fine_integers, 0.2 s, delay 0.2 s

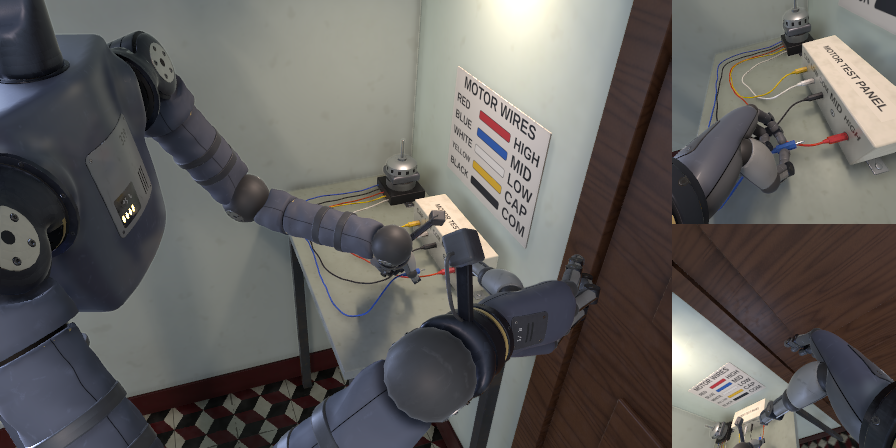R 593 -121 444, 9 96 -26, 100 -10 -1, 96, tips 15 -12 123, 21 106 124, 4 106 125, -13 107 122, -28 104 102. L 530 311 52, 43 10 -90, 39 -92 8, 0, tips 17 -35 106, 19 -56 108, 7 -44 64, -10 -42 57, -22 -41 51. Camera 413 -597 841, -4 81 -58, 100 3 -2
59278,-12098,44413,-14836,-13350,-11274,9600,1494,-1202,12307,2112,10563,12425,394,10632,12533,-1255,10667,12163,-2814,10435,10223,52984,31129,5202,-29799,-6409,-7074,21,1730,-3494,10603,1910,-5647,10784,665,-4382,6413,-968,-4172,5669,-2157,-4080,5135

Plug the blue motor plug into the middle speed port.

59288,-12107,44411,-14852,-13345,-11283,9600,1492,-1200,12307,2112,10562,12425,393,10631,12533,-1256,10666,12164,-2815,10434,10224,56047,36599,3912,-30385,-5312,-7316,0,1827,-4175,10294,1990,-5087,10498,665,-4427,6386,-1068,-4288,5546,-2159,-4189,5128
